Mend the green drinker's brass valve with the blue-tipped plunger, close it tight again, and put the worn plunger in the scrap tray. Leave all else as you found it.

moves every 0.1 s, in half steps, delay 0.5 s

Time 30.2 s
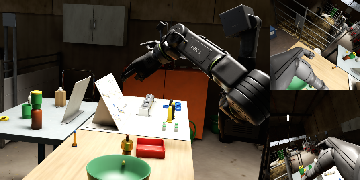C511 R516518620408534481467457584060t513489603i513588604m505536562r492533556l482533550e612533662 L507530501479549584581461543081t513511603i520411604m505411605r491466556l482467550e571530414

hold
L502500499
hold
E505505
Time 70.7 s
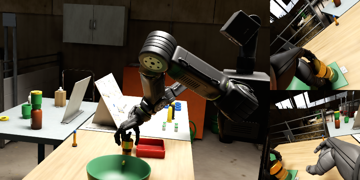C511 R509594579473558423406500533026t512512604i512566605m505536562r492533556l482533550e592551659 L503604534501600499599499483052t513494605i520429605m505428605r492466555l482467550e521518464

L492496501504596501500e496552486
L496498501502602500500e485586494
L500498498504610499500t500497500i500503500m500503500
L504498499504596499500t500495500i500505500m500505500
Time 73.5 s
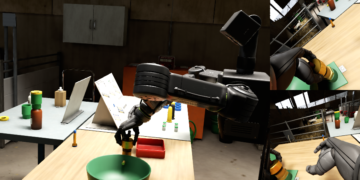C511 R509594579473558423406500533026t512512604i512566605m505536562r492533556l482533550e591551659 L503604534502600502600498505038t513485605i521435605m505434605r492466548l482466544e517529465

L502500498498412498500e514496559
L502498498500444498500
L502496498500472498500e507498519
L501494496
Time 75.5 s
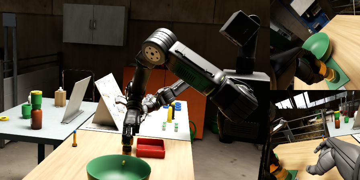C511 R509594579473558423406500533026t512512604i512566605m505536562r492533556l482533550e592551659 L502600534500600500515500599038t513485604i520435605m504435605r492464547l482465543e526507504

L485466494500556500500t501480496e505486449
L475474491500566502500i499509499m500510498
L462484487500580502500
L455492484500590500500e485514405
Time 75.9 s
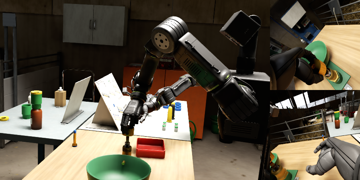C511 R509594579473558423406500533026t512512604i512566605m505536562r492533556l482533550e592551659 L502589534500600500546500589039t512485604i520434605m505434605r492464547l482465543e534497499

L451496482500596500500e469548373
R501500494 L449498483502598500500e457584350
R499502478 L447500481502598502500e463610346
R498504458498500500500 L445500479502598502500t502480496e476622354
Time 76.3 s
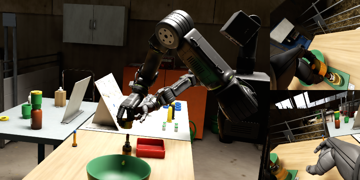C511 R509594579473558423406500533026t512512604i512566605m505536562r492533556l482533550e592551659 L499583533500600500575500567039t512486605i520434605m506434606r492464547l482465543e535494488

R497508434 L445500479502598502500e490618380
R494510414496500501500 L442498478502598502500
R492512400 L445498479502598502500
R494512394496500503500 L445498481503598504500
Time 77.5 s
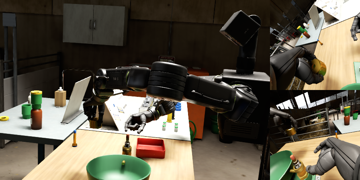C511 R506598549472555421406500534026t512512604i512566605m505536562r492533556l482533550e568564643 L470583524501600499546499411039t512485605i520434605m506434606r492464547l482465543e525532446

hold
hold
hold
hold
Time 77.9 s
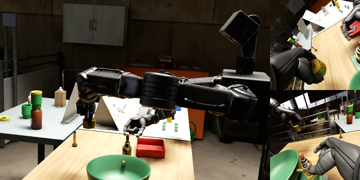C511 R506599544471555421406500534026t512512604i512566605m505536562r492533556l482533550e565565640 L466583523501600501525500403039t513486605i520434605m506434606r492464547l482465543e523535448

L505496503
R502498502
L505498503
hold
Lt500480495
hold
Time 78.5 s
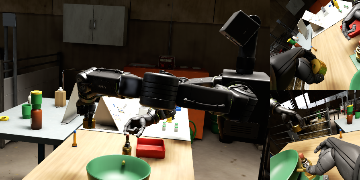C511 R506599544471554421406500534026t512512604i512566605m505536562r492533556l482533550e565565640 L466583524500600500524500403039t514486605i520434605m506434606r492464547l482465543e523535448

R501504494
R496514482
R492522471
R489524467 Lt501481496m500510497
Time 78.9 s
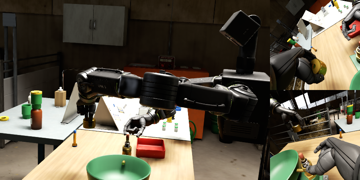C511 R506599544471554421406500534026t512512604i512566605m505536562r492533556l482533550e565565640 L466583524500600500524500403039t514486605i520434605m506434606r492464547l482465543e523535449

R492520469
R492518473e482514472
R495512478e485506480
hold
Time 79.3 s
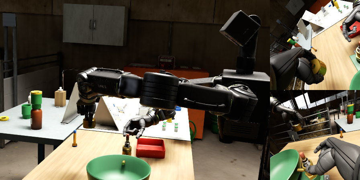C511 R505600542472554421406500534026t512512604i512566605m505536562r492533556l482533550e564566639 L466583524500600500524500403039t513485604i520434605m506434606r492464547l482465543e523535449

hold
hold
Rt500506500i500495500
hold
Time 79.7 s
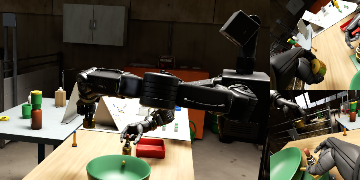C511 R503604536471554421406500534026t512512604i512566605m505536562r492533556l482533550e560570633 L466583524500600500524500403039t513485605i520434605m505434605r492464547l482465543e523535449

Ri500495500
Rt500504500i500495500
Rt500504500i500495500
Rt500504500i500495500
Rt500504500i500494500
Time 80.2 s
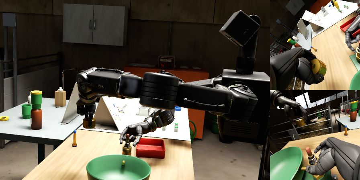C511 R503605535471554421406500534023t512515604i512564605m505536562r492533556l482533550e560570632 L466583524500600500524500403039t513486605i520434605m505434605r492464547l482465543e523535449

Rt500504500i500494500
Rt500504500i501494500
Rt500502499i500497499
Rt500507498i501492497m500500499r500500499l501500499
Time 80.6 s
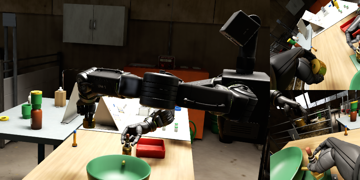C511 R503605535471554421406500534014t513520604i513558605m505536562r492533556l482533550e560570632 L466583524500600500524500403039t513486605i520434605m505434605r492464547l482465543e523535449

Rt501513496i502487495m500500497r500500497l501500498
Rt501515496i502486495
Rt502515496m500500497r500500497l501500498
Rm500500497l501500498
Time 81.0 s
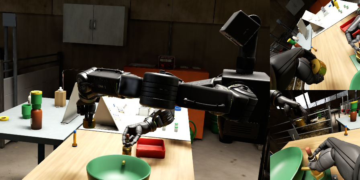C511 R503605535471554421406500534010t513523605i513553606m505536562r492533556l482533550e560570632 L466583524500600500524500403039t513486605i520434605m505434605r492464547l482465543e523535449

Rr500500498
Rm500500497r500500498l500500498
hold
R502488502m500500498r500500498l500500498
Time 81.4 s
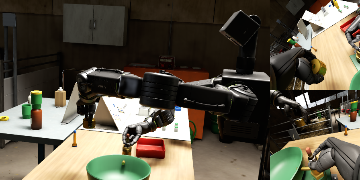C511 R503605535471554421406500534008t513524604i513552605m505537559r492533553l483533548e560570632 L466583524500600500524500403039t513486605i520434605m505434605r492464547l482465543e523535449

R502468502m500500498r500500498
R502448502
R502436500e491454505
R502430500m500501499r500501499l500501499e491448505
R502430500e493448507
R499432506e497450506
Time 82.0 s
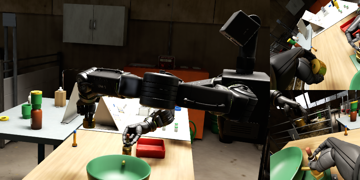C511 R503604535471554421406500534008t513524604i513552605m505537555r492533550l482533545e560569633 L466583524500600500524500403039t513486605i520434605m505434605r492464547l482465543e523535449

R492436513500502500500e501454510
R474454530500508500500r499501499l500501499e506466513
R452482551500518500500e508484511
R433506568500524500500e510500513
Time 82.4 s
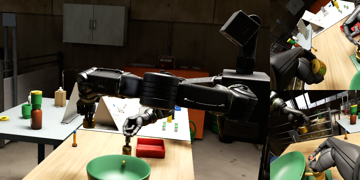C511 R503593535471555421406500534008t513524604i513552605m505537553r492534548l482533544e558560633 L466583524500600500524500403039t513486605i520434605m505434605r492464547l482465543e523535449

R422518577500528500500e510510511
R418520582500530502500r500501500e507514507
R419522584500530502500e505516503
R416522582500530500500e500514498 Lt502481496
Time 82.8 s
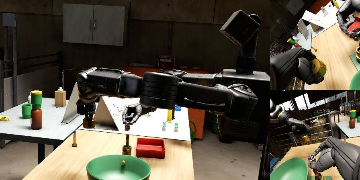C511 R499583539469555422407500537009t513524604i513552605m506538553r492534548l482534543e559554635 L466583524500600500524500403039t513486605i520434605m505434605r492464547l482465543e523535449

R416522582500530500500e495512493
R416522582500530500500e490516485
R418522582500530502500e485514480
R416522582500530502500e485514478
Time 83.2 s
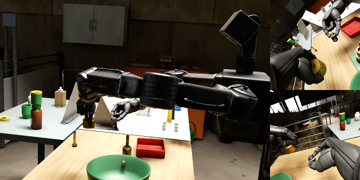C511 R486585551458555427413500550009t513524604i513552605m506538553r491535547l482535543e560555637 L466583524500600500524500403039t513486605i520434605m505434605r492464547l482465543e523535449

R416522582500530502500e480514470
R418522580500530500500e475512463
R420522580500530500500
R429526570502526500500
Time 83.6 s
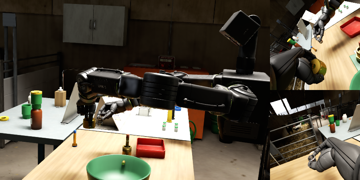C511 R470589566446555436424501565009t513524604i513552605m506538553r491536547l482535543e560557636 L466583524500600500524500403039t514486605i520434605m505434605r492464547l482465543e523536449

R441530556502522502500
R461534540500516502500
R481538521
R495532509500504500500
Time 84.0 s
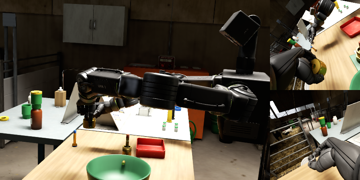C511 R452594583434554448438501579009t513524604i513552605m506538553r491536547l482535543e556560630 L466583524500600500524500403039t514486605i520434605m505434605r492464547l482465543e523535448

hold
R502506502
hold
hold
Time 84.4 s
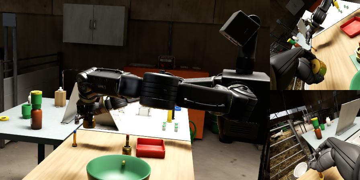C511 R443599592429554456448500585009t513524604i513552605m506538553r491536547l482535543e553563624 L466583524500600500524500403039t514486605i520434605m505434605r492464547l482465543e523535448

hold
R502506502
R500512502e494502489
R500516500
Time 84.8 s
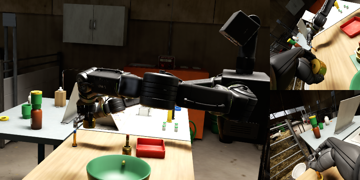C511 R441603593428554457449500586009t513524604i513552605m506538553r491536547l482535543e552566622 L466583524500600500524500403039t514486605i520434605m505434605r492464547l482465543e523535448

R502514500
R504514501
R504510501
R502506502
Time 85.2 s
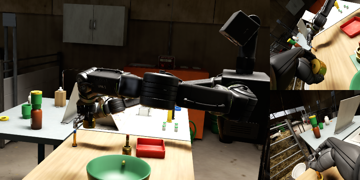C511 R441605593428555457449500586009t513524604i513552605m506538553r491536547l482535543e552566622 L466583524500600500524500403039t514486605i520434605m505434605r492464547l482465543e523535448

hold
hold
hold
hold
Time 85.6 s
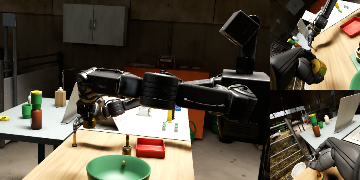C511 R441607593428555457449500586009t513524604i513552605m506538553r491536547l482535543e552567621 L466583524500600500524500403039t514486605i520434605m505434605r492464547l482465543e523535448

hold
hold
R504496501
hold
Lt500481496
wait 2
R504512499
R504526499
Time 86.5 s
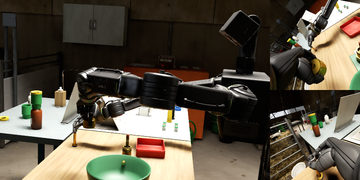C511 R441608593428555457449500586009t513524604i513552605m506538553r491536547l482535543e552567621 L466583524500600500524500403039t514486605i520434605m505434605r492464547l482465543e523535448

R504538499
R504544499e501538478
R504546499e503542475
R504550501e502544471
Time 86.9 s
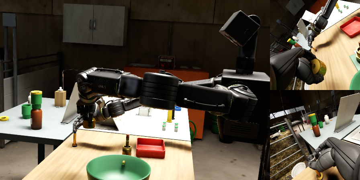C511 R441608593428555457449500586009t513524604i513552605m506538553r491536547l482535543e552567621 L466583524500600500524500403039t513486605i520434605m505434605r492464547l482465543e523535448

R504544501e502538473
R504536501t502512497i502490497e503532475
R504522501t501504499i501497499
Rt500499500i500501500
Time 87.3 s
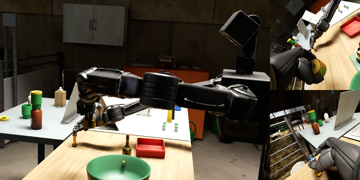C511 R441616593428555457449500586009t513524604i513552605m506538553r491536547l482535543e552573618 L466583524500600500524500403039t513486605i520434605m505434605r492464547l482465543e523535448

Rt500498500
Rt500498500i500501500
Rt500498500i500502500
Rt500495500i500506500m500500501r500500501l500500501
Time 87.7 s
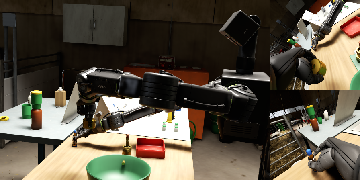C511 R441623593428555457449500586009t513524604i513553605m506538553r491536547l482535543e553579614 L466583524500600500524500403039t513486605i520434605m505434605r492464547l482465543e523535448

Rt500493500i500509500m500499504r500499504l501498502
Ri500508500m500500505r500499503l500498504
Rm500500505r500499506l500499503
Rm500500505
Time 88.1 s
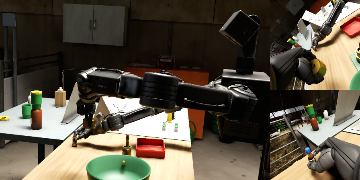C511 R441624593428555457449500586013t513521604i513555605m506538553r491536547l482535543e553579614 L466583524500600500524500403039t513486605i520434605m505434605r492464547l482465543e523535448

Rm500499504l501500501
Rl501500501 Lt502481496
Rr500500501l500500501
Rl500500501
